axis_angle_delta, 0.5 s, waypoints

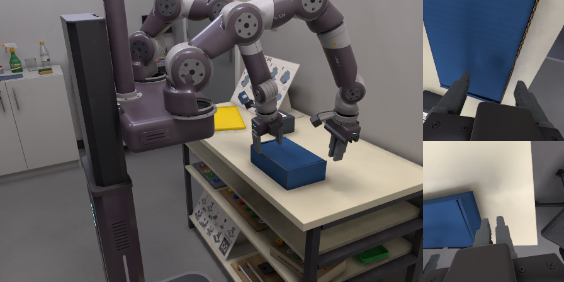R 497 -243 141, 5 20 -98, -4 -98 -21, 12. L 412 -4 102, 21 21 -95, -98 3 -21, 75. Base. Camera -246 -1017 635, 37 84 -39, 91 -41 -4

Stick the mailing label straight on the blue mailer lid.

right position: 0.0 0.0 0.0
left position: 0.4 0.4 0.6; rotation: -0.82 0.56 -0.10 2.5; gripper: 3.5
base: 0.0 0.0 0.0
